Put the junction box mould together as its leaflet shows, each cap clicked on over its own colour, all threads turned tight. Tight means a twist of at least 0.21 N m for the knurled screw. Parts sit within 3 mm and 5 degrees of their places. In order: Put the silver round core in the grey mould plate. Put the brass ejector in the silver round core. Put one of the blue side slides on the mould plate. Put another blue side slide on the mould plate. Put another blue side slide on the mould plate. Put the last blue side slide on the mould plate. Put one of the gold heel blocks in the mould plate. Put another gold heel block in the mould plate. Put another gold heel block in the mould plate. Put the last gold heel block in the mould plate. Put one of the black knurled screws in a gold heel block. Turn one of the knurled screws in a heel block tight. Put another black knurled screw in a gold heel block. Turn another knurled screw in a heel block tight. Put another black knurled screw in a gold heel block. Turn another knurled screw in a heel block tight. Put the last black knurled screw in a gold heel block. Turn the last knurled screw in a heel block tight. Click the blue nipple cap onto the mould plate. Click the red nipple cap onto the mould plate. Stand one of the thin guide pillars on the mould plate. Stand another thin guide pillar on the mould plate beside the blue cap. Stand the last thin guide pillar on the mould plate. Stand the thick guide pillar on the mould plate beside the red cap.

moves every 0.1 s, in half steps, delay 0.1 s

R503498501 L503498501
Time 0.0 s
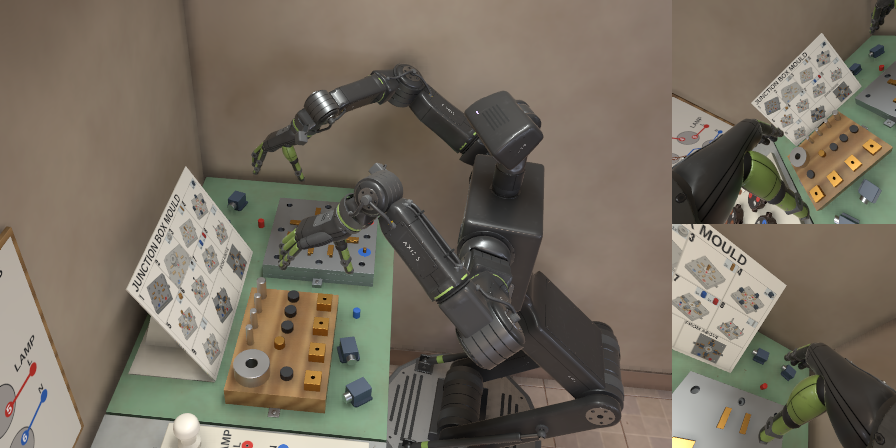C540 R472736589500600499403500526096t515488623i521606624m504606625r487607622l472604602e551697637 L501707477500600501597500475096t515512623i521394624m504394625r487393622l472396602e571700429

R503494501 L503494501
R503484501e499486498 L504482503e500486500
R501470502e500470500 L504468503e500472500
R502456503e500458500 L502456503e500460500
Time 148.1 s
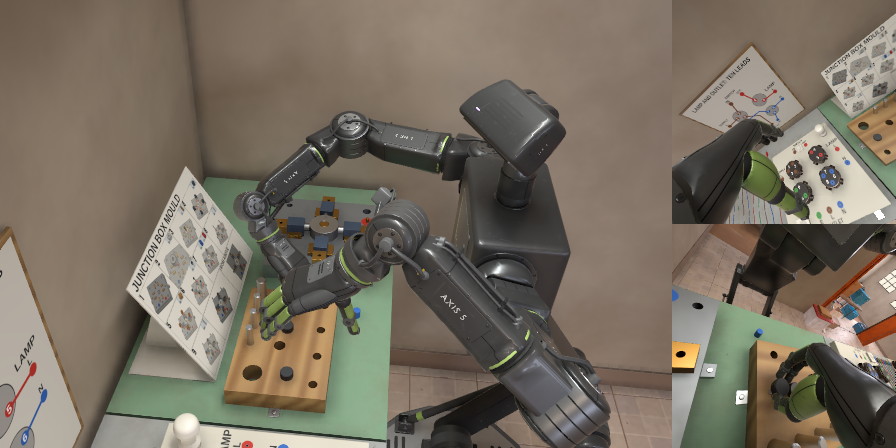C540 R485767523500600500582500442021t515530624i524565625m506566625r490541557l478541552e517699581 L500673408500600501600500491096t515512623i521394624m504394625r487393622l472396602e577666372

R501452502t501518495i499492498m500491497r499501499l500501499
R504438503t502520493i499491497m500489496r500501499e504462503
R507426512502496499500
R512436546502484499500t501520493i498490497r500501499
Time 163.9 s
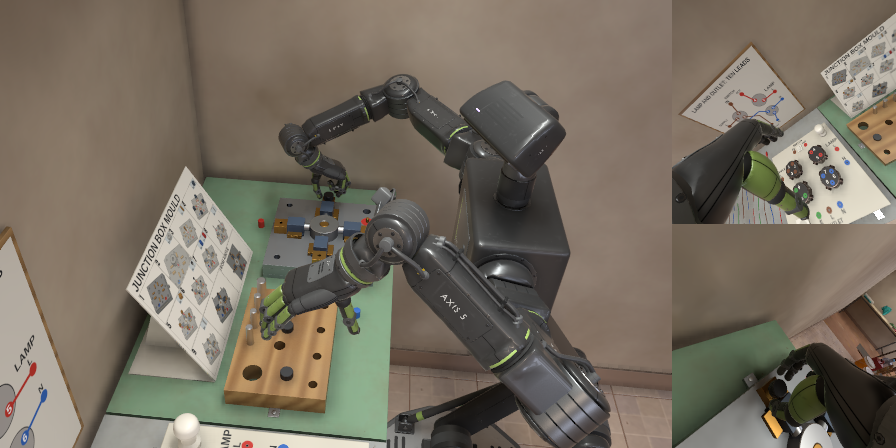C540 R505768613499600500585501553035t515522624i524572625m506572625r490540566l478539560e550695620 L500673408500600501600500491096t515512623i521394624m504394625r487393622l472396602e577666372

R503498501502390499500
R502500499500390500500
R503500501500390500500
R503498501500390500500
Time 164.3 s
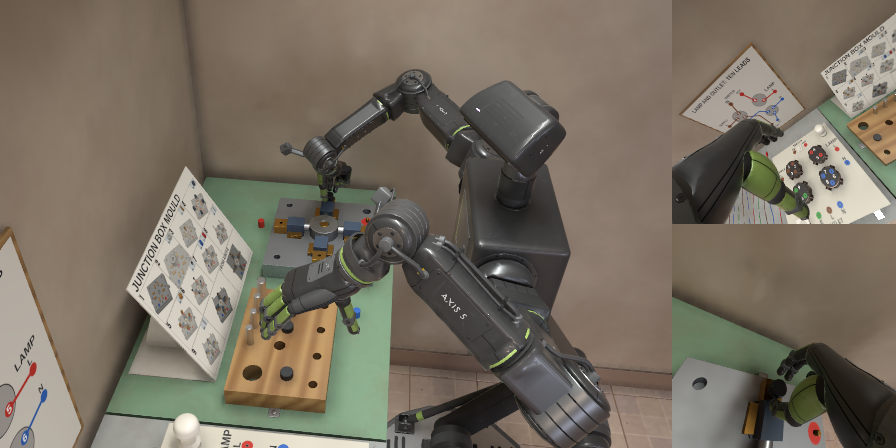C540 R505768613500600500519500598035t515522624i524572625m506572625r490540566l478539560e561695625 L500673408500600501600500491096t515512623i521394624m504394625r487393622l472396602e577666372

R503498501500390500500
R502498499501394502500
R503500501501410502500
R501498502501430502500
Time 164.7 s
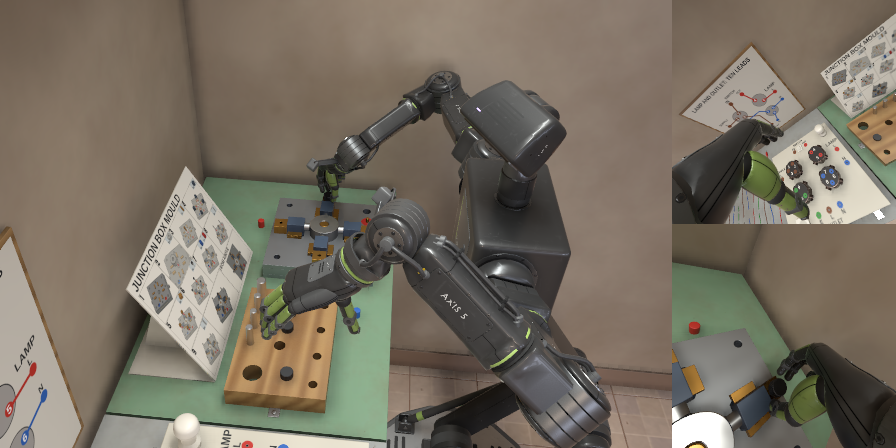C540 R505768613500600500446500584035t515522624i524572625m506572625r490540566l478539560e582699631 L500673408500600501600500491096t515512623i521394624m504394625r487393622l472396602e577666372

R498498501501460502500
hold
R500500500
hold
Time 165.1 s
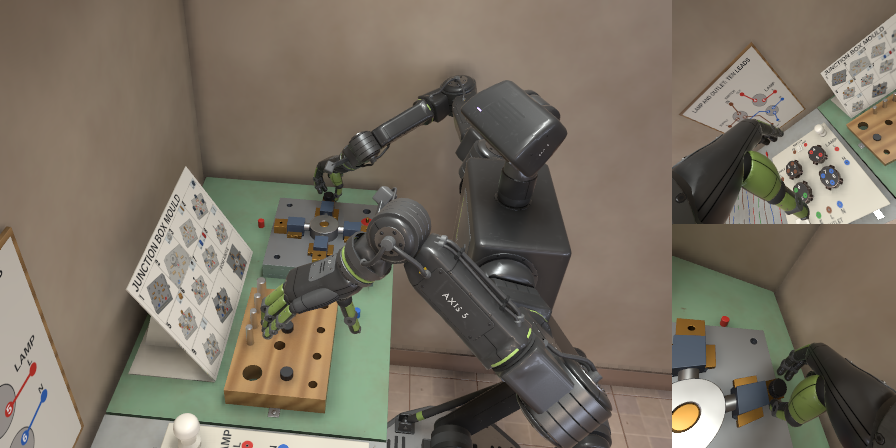C540 R505767613499600501432499573035t515522624i524572625m506572625r490540566l478539560e587701631 L500673408500600501600500491096t515512623i521394624m504394625r487393622l472396602e577666372

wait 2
Rt500505500i500495500m500495500
R500498500497502499500
R500498500497504499500t500505500i500495500m500495500
R500498500500508500500t500504500i500495500m500495500
